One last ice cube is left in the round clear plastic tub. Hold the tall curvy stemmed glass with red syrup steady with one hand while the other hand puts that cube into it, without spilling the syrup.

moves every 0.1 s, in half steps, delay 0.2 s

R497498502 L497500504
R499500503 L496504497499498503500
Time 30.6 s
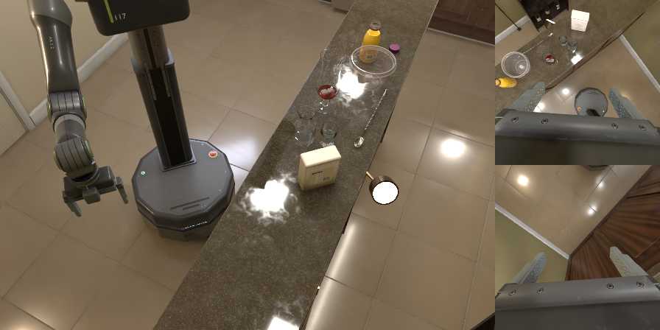C554 R398735393500600500595500531110e368707454 L509631522511591461407496465110e531614602

R501500502499498498500 L494512485499496507500
R508500502500494496500 L494528469501494513500
R513500502501490493500 L490544453501490522500
R520502503500484491500 L488556442501486527500
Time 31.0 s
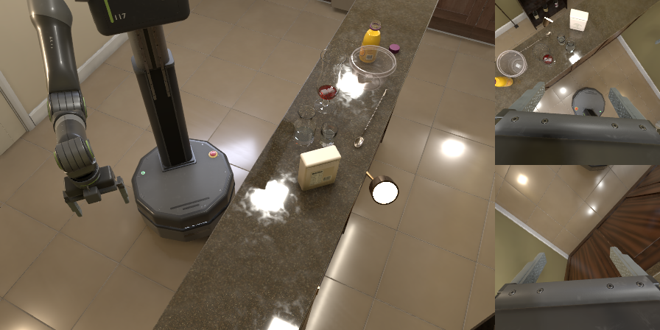C554 R399735393501600500595499533110e369707455 L508633519508592461408493463110e532614601

R526502506499482489500 L488564442500484530500
R528502509498480488500 L485566449501482531500
R530500509497480486500 L486566455501480531500
R530500509498480485500 L484564463500480530500
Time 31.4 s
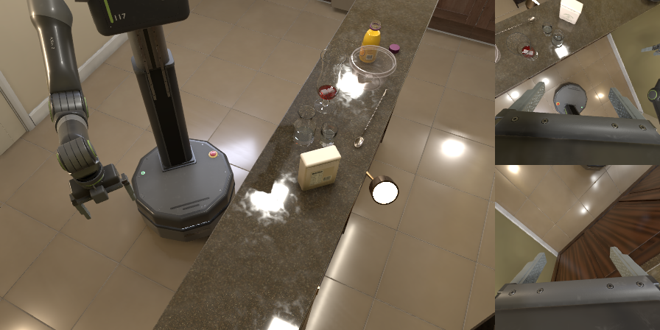C554 R404736394508600500590493544110e370707455 L506647506493592462416474453110e535613595

R530500509498480488500 L484564468500480530500
R532498508497480486500 L486562471501478531500
R532496508497480486500 L486560476503478530500
R533496509497480486500 L486560483502478529500
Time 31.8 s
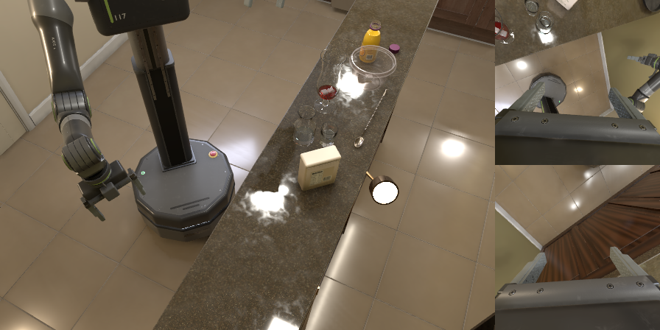C554 R413736395520598500579484559110e371709456 L504663496475589461435455439110e539615588

R531496510497480486497 L486558487503476526500
R531496510496480484500 L488554491504476528500
R531494510496480484500 L490550494503476526500
R531494510494482485500 L491548496503476526500
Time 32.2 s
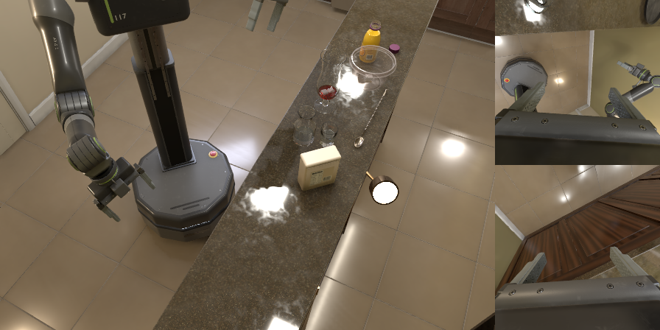C554 R420736397529596501568479570110e372709457 L502675492464584459455446429110e540616585

R534492511494482485500 L493548499505474525500
R532492512494480485500 L493546504505474525500
R532492512494480485500 L491542505505474525500
R532492512494482485500 L497540506504474523500
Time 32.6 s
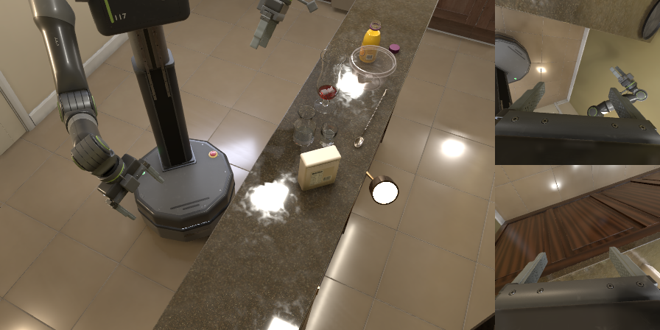C554 R427735399539592503554475580107e374710458 L500687490456577453482442421110e542618582

R529490511493484483500 L498538508504472523497e513536507
R530488513493482483500 L499536510504472523500e515546515
R531488515493482483500 L501534513504472520500e514560524
R531488515493484483500 L503532514504472520500e512558525
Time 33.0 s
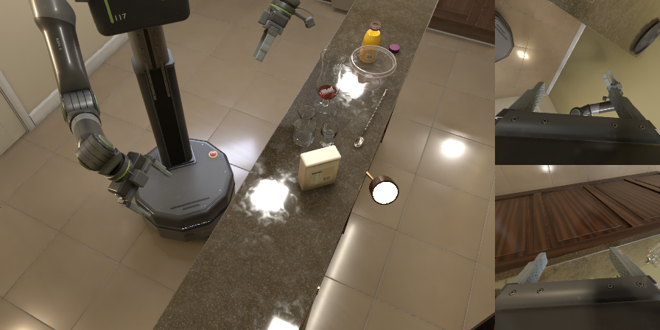C554 R435733401549587504539473588107e375711459 L499697490452569446510443418110e545625582

R531486515493484483500 L504530516504470520500
R528484514493484483500 L506530515504470520500
R527486512492484482500 L508530514504470520500e502530520
R528486514492484482500 L509528516504470519500e500528521
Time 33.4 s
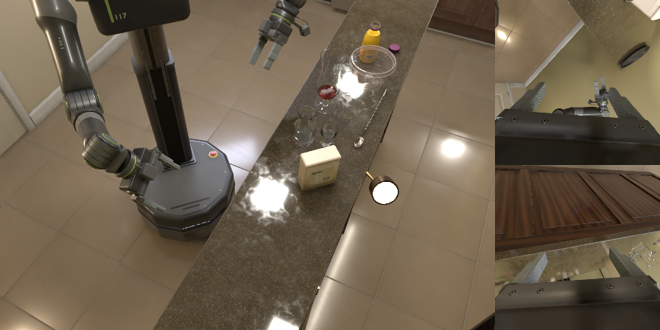C554 R443730404559580507524474594107e377711460 L501705492454563437537449422107e547634586

R529482516490484483500 L512526518504470519500e500516516
R526482513491486484500 L513522520503472517500e498502508
R520484512492490486500 L511516519502476512500
R517486511493492488500 L510514517503478510500e499506510
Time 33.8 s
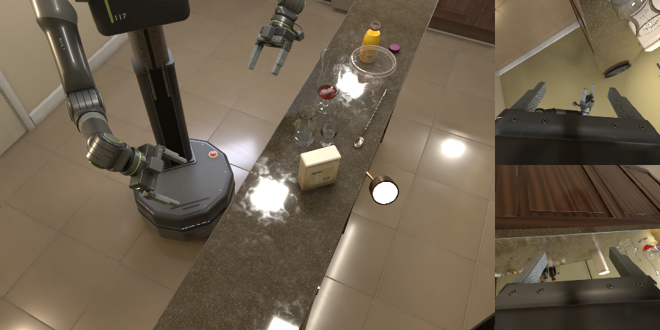C554 R450727407568572510509479597107e378712461 L503712494461558429562459433107e547638590

R520486512494490485500 L514516517504476511500e498522524
R523480512490488483500 L521520521503470514500e495526528
R525478516490488483500 L524522526502468515500e495518524
R528476517489488481500 L525520528502466515500e495508516
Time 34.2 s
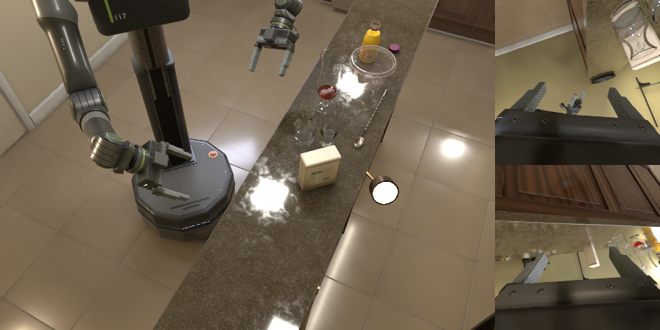C554 R455724409575565512499484599107e379712463 L507716498469556423577467445107e546640592

R527476515489488481500 L529518527502466512500e495502512
R523476512489488481500 L530518529501466511500e494502515
R517478511490490483500 L533516530501466511500e494504517
R513482511492494486500 L534514532501466511500e493506520
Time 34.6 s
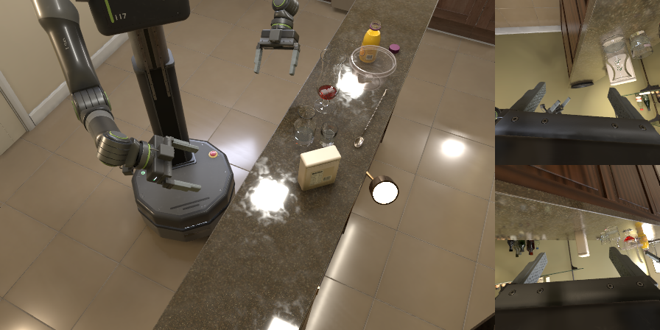C554 R461719412582555514488493599107e381713464 L513722503484554418592477467107e545642597

R509486509494496490500 L537514534500464509500e493506520
R507490508 L538512536500464509500e493506520
R503494505498498497497 L539510533499464507500e491506521
R499496503499498498497 L543508531500464504500e491510521
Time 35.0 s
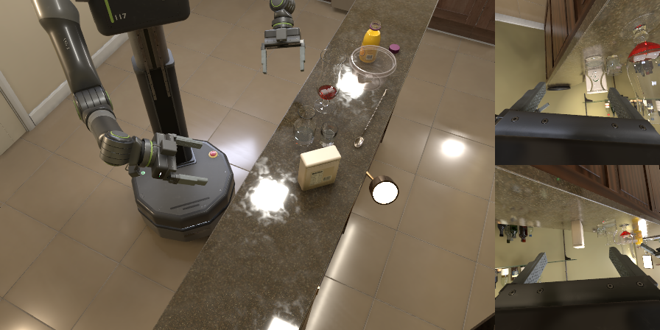C554 R465716413586548516483499598107e382714465 L521726510502554416599485493107e543644602

L545508532498464505500
L546504529497464504500
L549502526495464503500
L551498517493464504500
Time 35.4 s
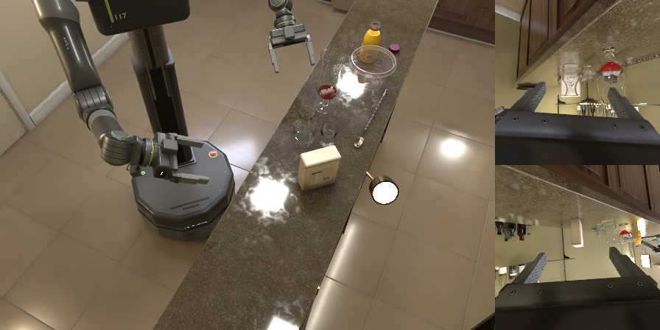C554 R465715414587547516482500598105e382713465 L532728517523554419597490521107e541646607

R497498502 L552492503491466505500
L550486488490470506500
L541484479489478504500
L524486477490488503500
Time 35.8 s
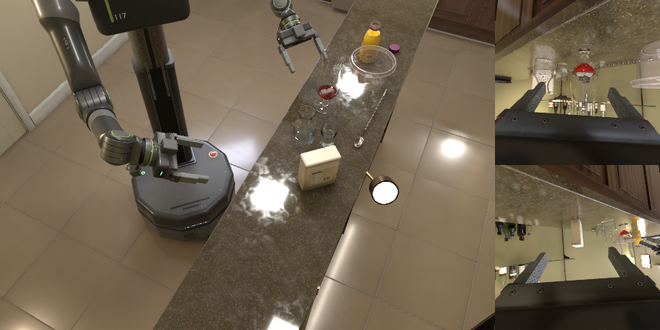C554 R465715414587547516482500598104e382713465 L543728519542551425589496546107e539651612

L510488485494494501497
L503492496497498499497
L498496501500500500497
L497498502500500500497
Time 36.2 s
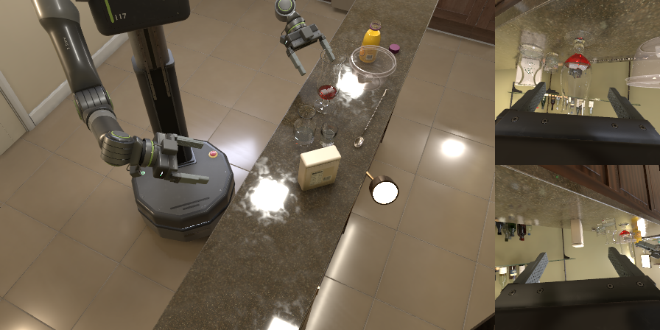C554 R465715414587547516482500598104e382713465 L549725514548547426584500554107e539656612

L497496502
hold
hold
hold
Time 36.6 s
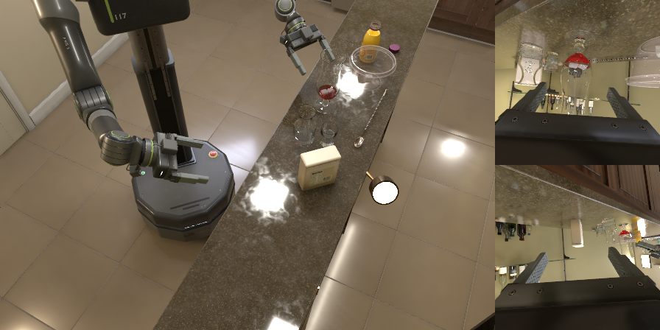C554 R465715414587547516482500598104e382713465 L549725514548547426584500554104e538656612

hold
hold
R495496503 L496496505
R493496504 L496494505
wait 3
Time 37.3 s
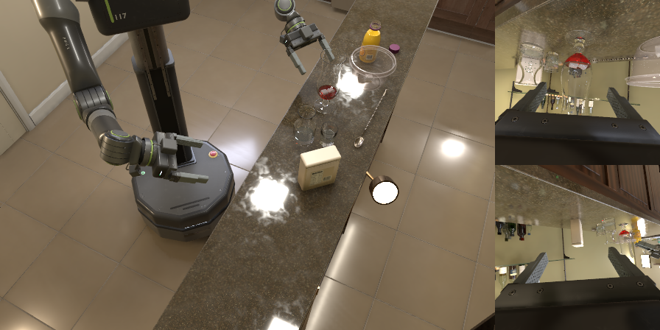C554 R465715414587547516482500598104e382714465 L549725515548547426584500554104e539655611

L503504494
L511512483
L518518471
L522524462
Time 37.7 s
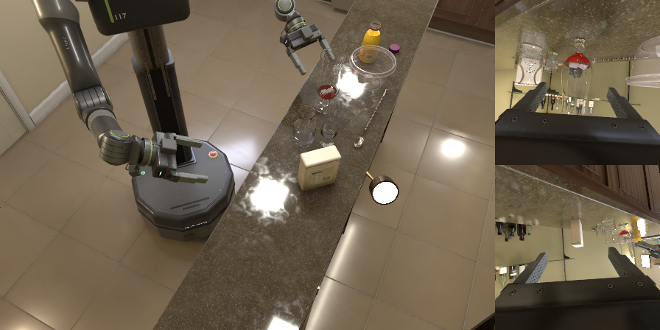C554 R465715414587547516482500598104e382714465 L549726514548547426584500554104e538658613

L526526456
L524524457
L517520465
R497498502 L511514478
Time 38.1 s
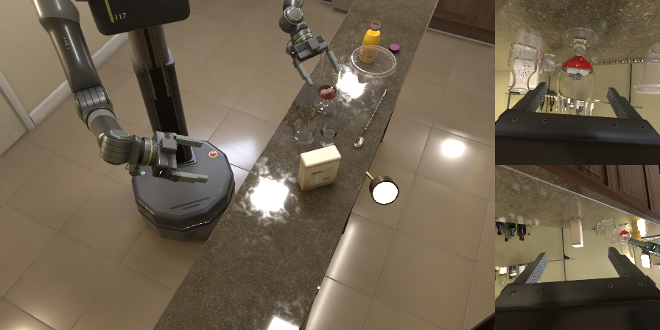C554 R465715414587547516482500598104e382714465 L555732504548547426584501554104e531685614

L504504491
hold
hold
L497498504501500497496
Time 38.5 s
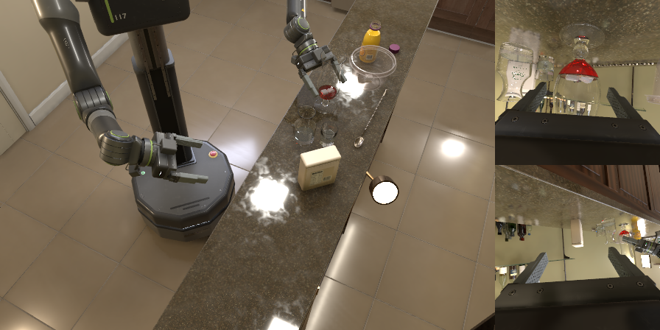C554 R465715414587547516482500598104e382714465 L558735499548547426584501554104e530691612

hold
L497498502500500500500
hold
L497496504500500500496
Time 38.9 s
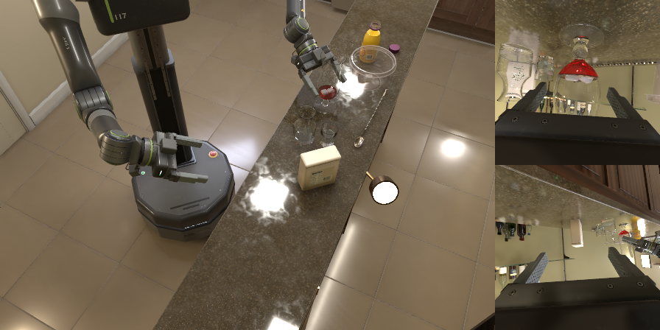C554 R465715414587547516482500598104e382714465 L558735499548547426584500554104e529691612

hold
L498498501500500500496
L498498501
L497498502500500500496
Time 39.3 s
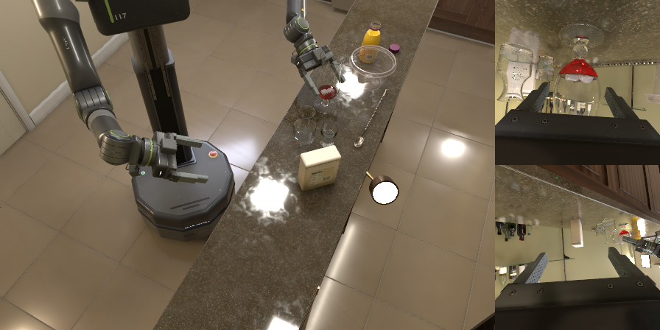C554 R465715414587547516482500598104e382714465 L558735500548547426584500554092e530691612

hold
L497496504500500500496
hold
L498498501499500498496
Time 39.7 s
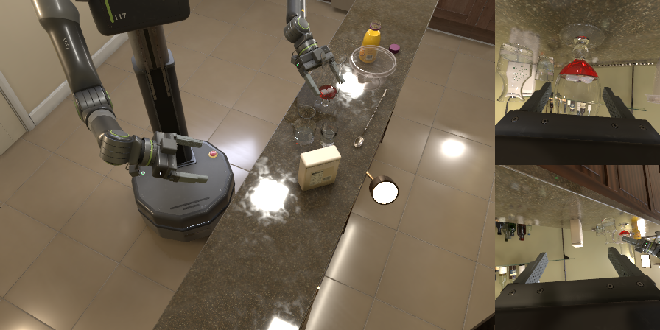C554 R465715414587547516482500598104e382714465 L558735499548547426584500554084e530691612

hold
L497498502500500500496
hold
L497496504500500500496
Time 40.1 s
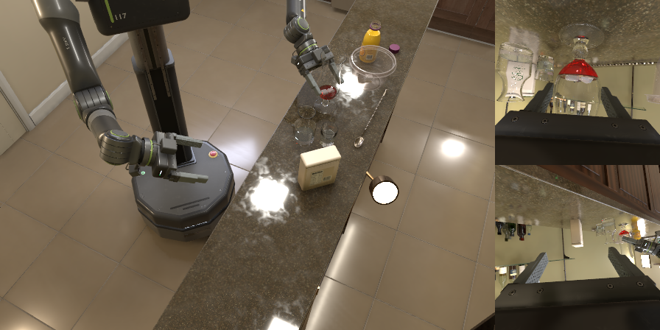C554 R465715414587547516482500598104e382714465 L558735499548547426584500554076e529691612

hold
L497496502500500500496
hold
hold
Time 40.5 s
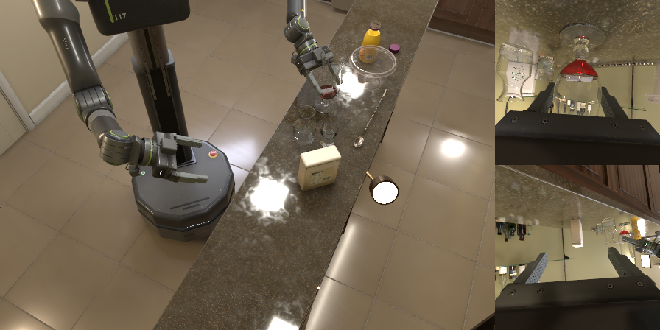C554 R465715414587547516482500598104e382714465 L558735499548547426584500554073e530691612

hold
L497488502
L498476501
L497456495
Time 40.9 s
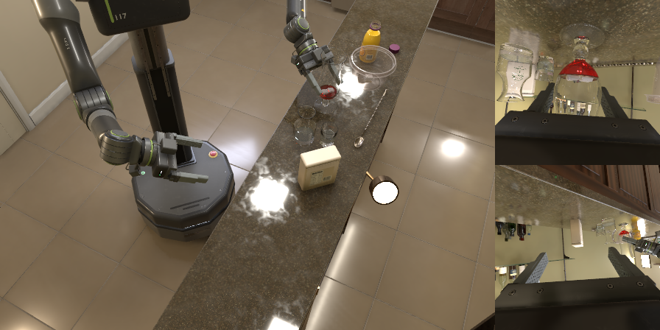C554 R465715414587547516482500598104e382714465 L558735499548547426584500554073e530691612

L493438488499500498500
L491422475
L488410463
L483406452
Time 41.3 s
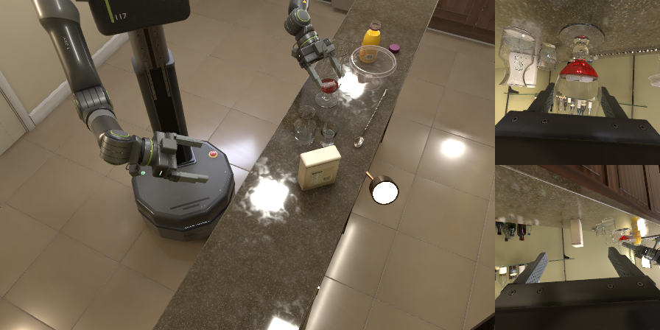C554 R465715414587547516482500598104e382714465 L558725497548547426584500554073e536680609

L478408448
L474410448
L468412447497502499500
L460416449497504499500
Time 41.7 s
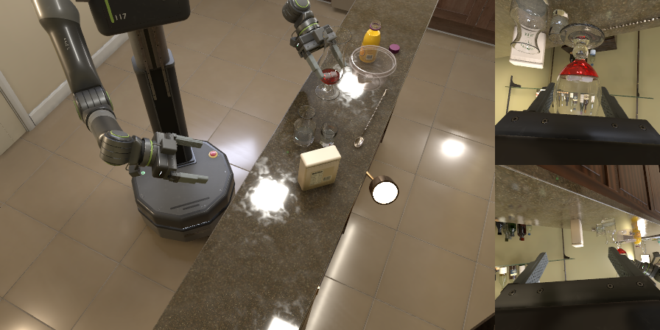C554 R465715414587547516482500598104e382714465 L553702484548547426584500554073e547665595

L453420448499506498500
L442428445499508498500
L430438440497512499500
L421460436497514499500
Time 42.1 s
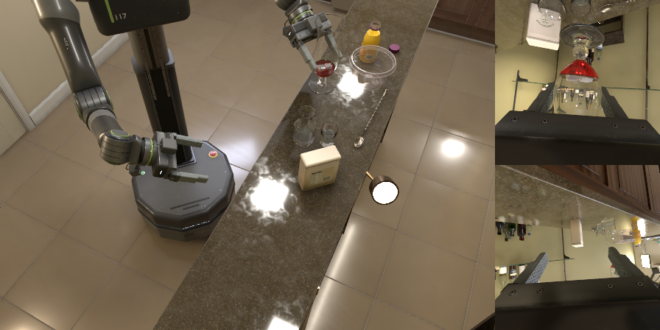C554 R465715414587547516482500598104e382714465 L546687474546547425585499552073e548676583

R497498502 L416482435497516499500
L416508435498518501500
L421530436498518501500
L429548439497518499500
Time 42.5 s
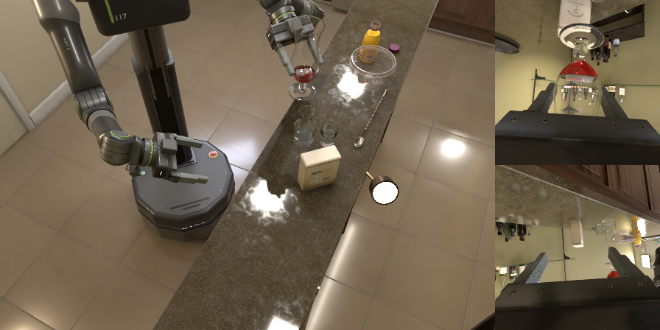C554 R465715414587547516482500598104e382714465 L527682457535547419592500540073e533709545

L440560442499518498500
R497498504 L449570441500518500500
L454574443498516501500
L462578444498516501500
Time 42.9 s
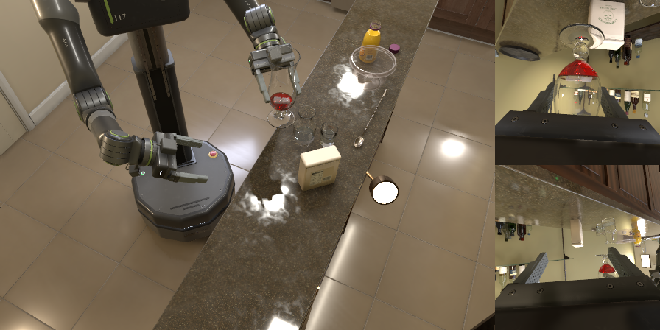C554 R465715414587547516482500598104e382714465 L515693444525547415596499528073e513724535

L466578443500516500500
L470578446500514500500
L474576448498512501500
L480566456498510501500
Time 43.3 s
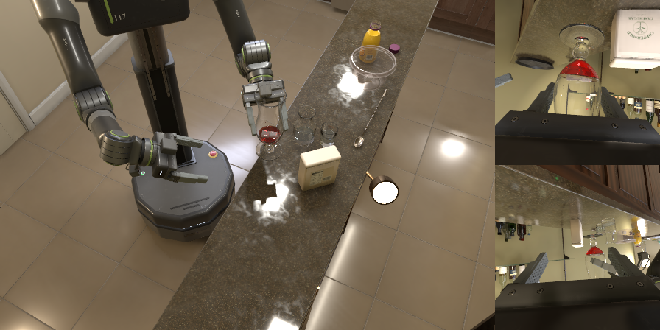C554 R465715414587547516482500598104e382714465 L507711431515547413599500517073e494734534

L488552466498508501500
L493534479500506500500
L497518490
L499506498498502501500
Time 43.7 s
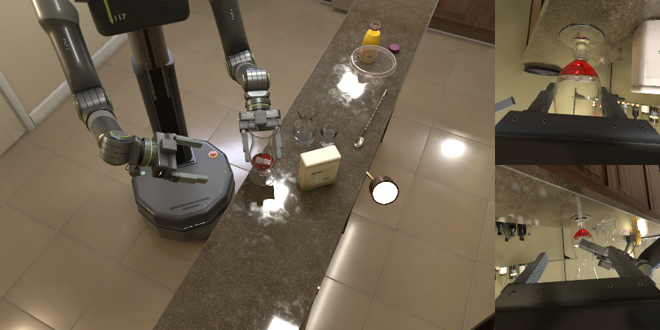C554 R465715414587547516482500598104e382714465 L503726421508547412600500509073e485736533

hold
L499496503
hold
hold
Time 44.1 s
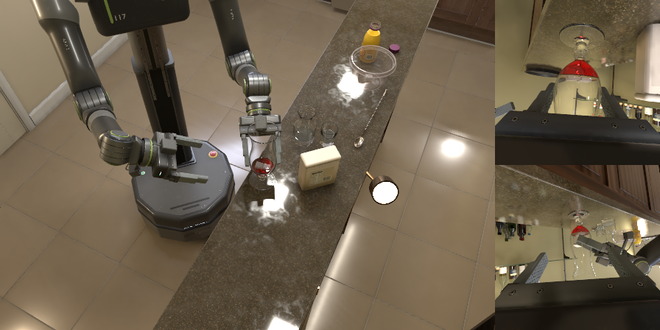C554 R465715414587547516482500598104e382714465 L503728420507547412600500508073e485736532

hold
L497506504
L497518504
L497524504
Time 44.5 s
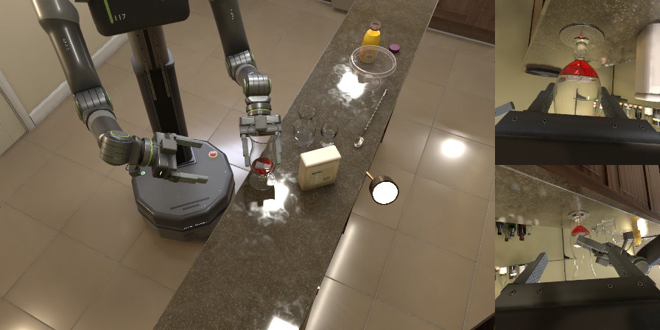C554 R465715414587547516482500598104e382714465 L503728420507547412600500508073e485736533

L499524503
L499520503
L497514502500500500532
hold
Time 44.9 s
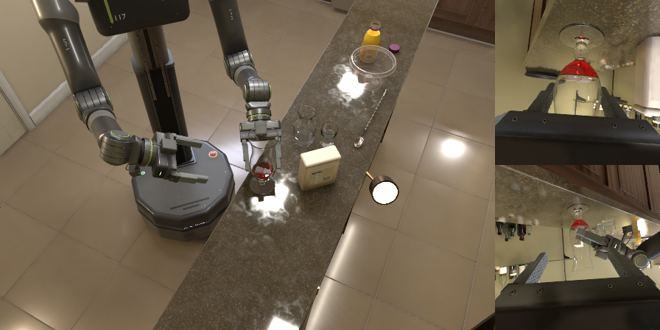C554 R465715414587547516482500598104e382714465 L503734420507547412600500508073e484737534

L497500504
hold
hold
hold
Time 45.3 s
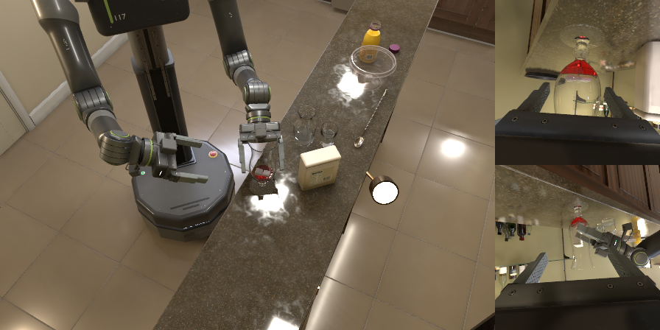C554 R465715414587547516482500598104e382714465 L503735420507546412600500508100e483737535

hold
hold
hold
L498490513
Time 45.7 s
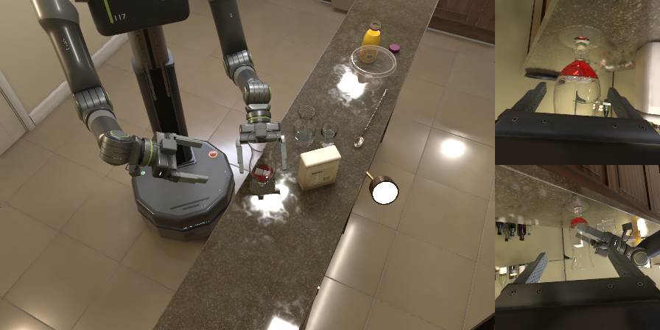C554 R465715414587547516482500598104e382714465 L503735420507547412600500508105e483737535

L497484527
L494474551
L494462572
L503450583501500497500
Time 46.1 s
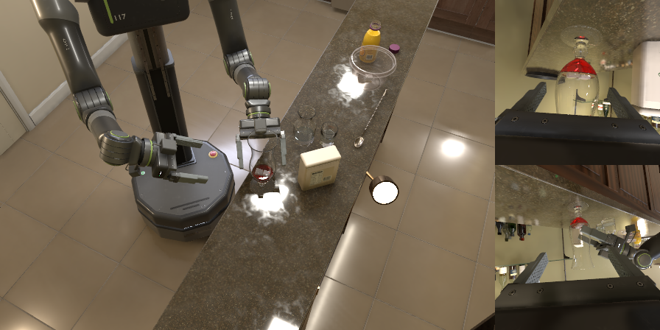C554 R465715414587547516482500598104e382714465 L502733424507547412600500508105e484738537

L515444585504500495500
R505500504 L539444574510498494500
R512504505 L564448561517496490500
R524510505 L579454555521494488500
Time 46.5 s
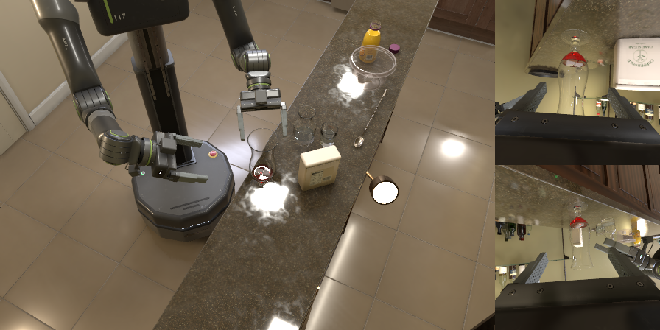C554 R465715414587547516482500598104e382714465 L505722442508548413600498508105e490739548

R533514509 L586462555525492488496
R543518515 L586470560528490489500
R551522517499502498500 L584476565531486490500
R555522517 L585484570530484492500
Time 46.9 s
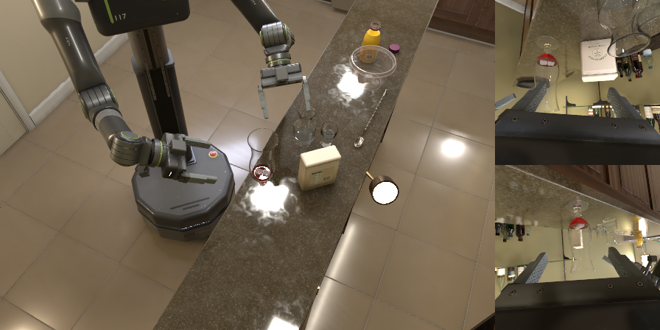C554 R471718415587547516482500598104e386713466 L523713454517562423599488512105e517726553

R553522516 L581492572531484494496
R545520514 L580498574533484498500
R535516510 L577502576532482500496
R523508508 L575508577531480503500
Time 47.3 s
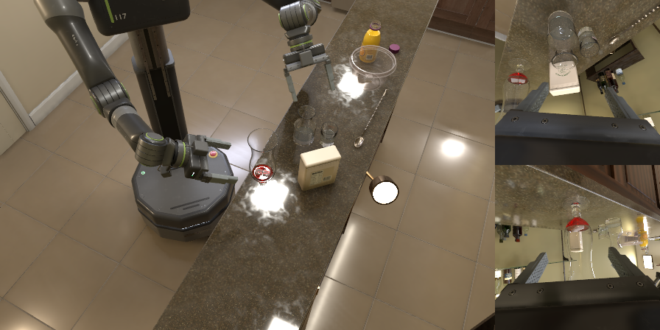C554 R485724419587547516482500598104e395711470 L544711472529579446596479520097e541700566

R511504508 L572512579529480507496
L569514583528480509500
R497498504 L567518584525478511496
L565520583521478513500
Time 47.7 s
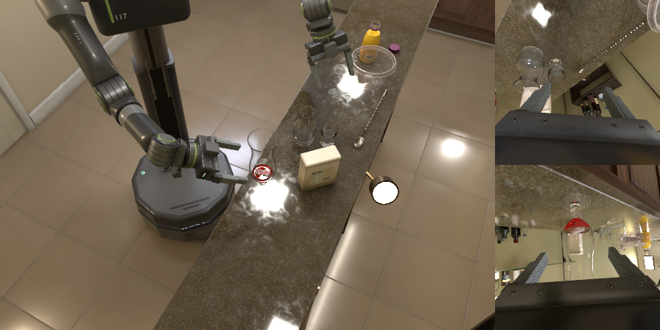C554 R489726420587547516482500598104e397710470 L559713487531589467593478528089e547686574

L566520585519476514496
L565520583518474515500
L562522582513474516496
L562520582508474514500
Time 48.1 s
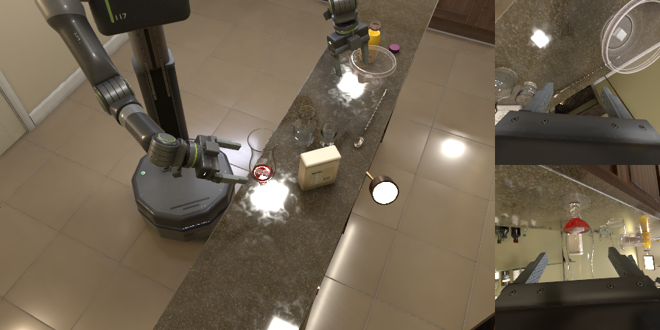C554 R489726420587547515482500598104e398710470 L576719507524597489588483544081e549666586

L562518582506472510496
L557514578504474507500
L551510568500478504496
L537506550501484502500
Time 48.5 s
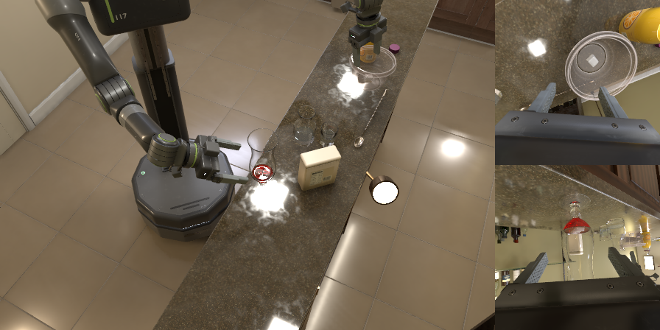C554 R489726420587547515482500598104e398710470 L589724522516599497580488559073e549658590

L520502532500490500496
L505498518
L498496508500498500496
hold
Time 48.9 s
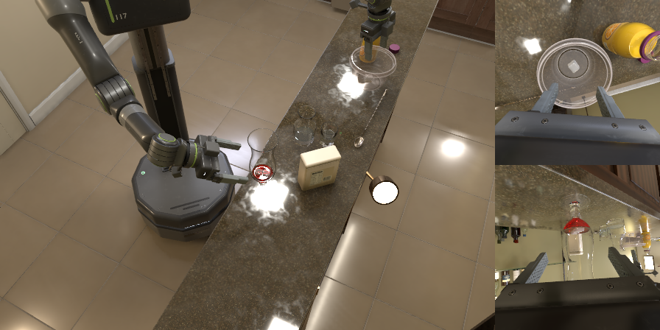C554 R489726420587547515482500598104e397710470 L597725531515599499574490567065e548653592

R497498502 L496496505499500498496
hold
L496496505502500499496
hold
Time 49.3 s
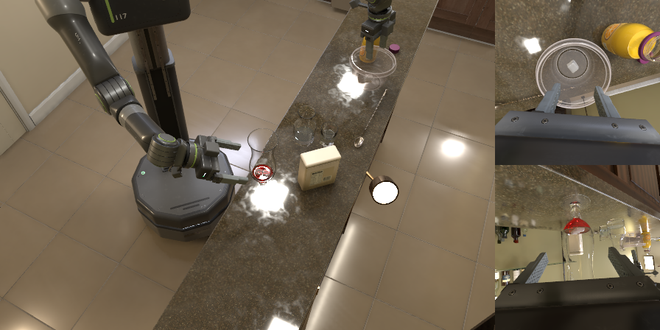C554 R489726420587547515482500598104e397710470 L597725532515599499573490567057e548652592

L495496503
R499498503 L493498504
R506502506 L494508506499502503500
R516508507 L496520505498502505500
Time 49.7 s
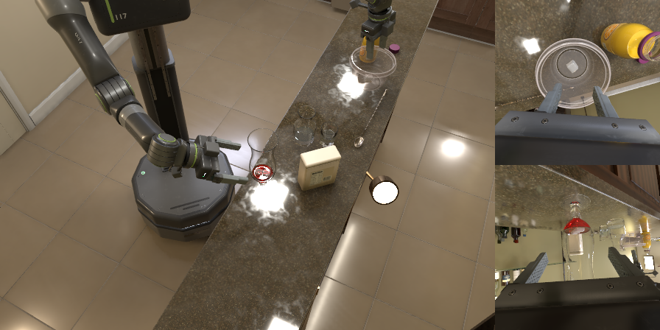C554 R489726420587547515482500598104e397710470 L597725531515599499573489567053e548653592

R533516509 L497540502499502507500
R543522511 L494560501501504511500
R545524511501500502500 L496570500501504513500
R544522512 L495568498501504513500
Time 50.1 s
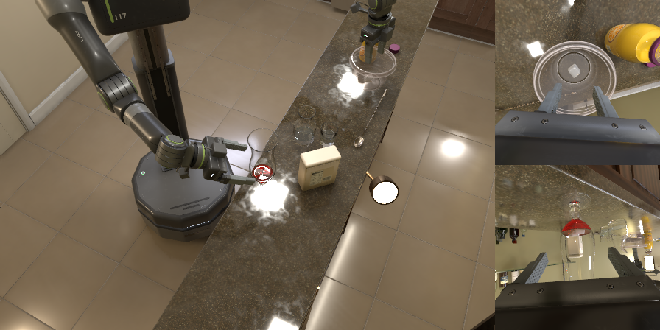C554 R495729421587547516482500598104e400708470 L597733532510599499575493566053e548662591

R533518509 L493556499501502511500
R517510506 L492544502
R506502506 L495536503501500502500
L495532503
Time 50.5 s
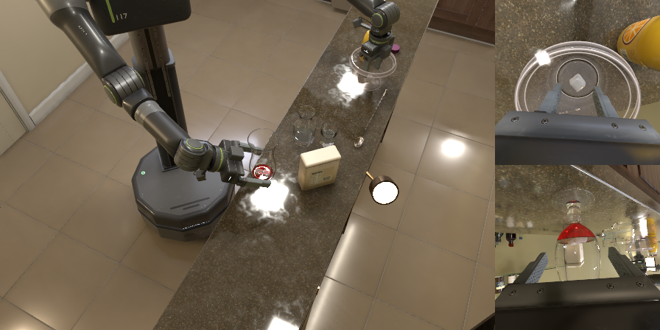C554 R505734423587547516482500598104e406700468 L596747531500600500577500564053e546680586

L497526502
L497522502
L497510504
hold
